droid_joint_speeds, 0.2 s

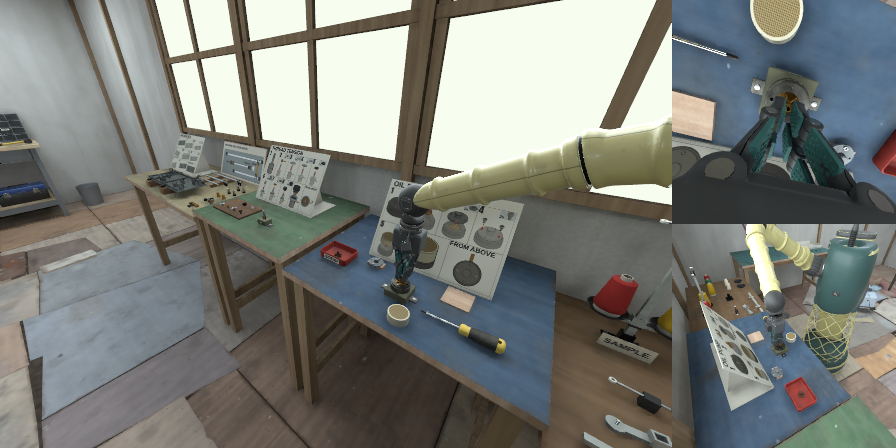R joints 132 29 38 100 -54 -62 80, 763 -174 74, -1 0 -100, 59 81 0, 9. Torso joints 494. Base. Camera 142 4 552, 89 4 -46, 5 -100 0

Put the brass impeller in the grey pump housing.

[-0.02, 0.00, -0.02, 0.00, -0.01, 0.03, 0.00, 1.00, 0.000, 0.000, 0.000, 0.00]
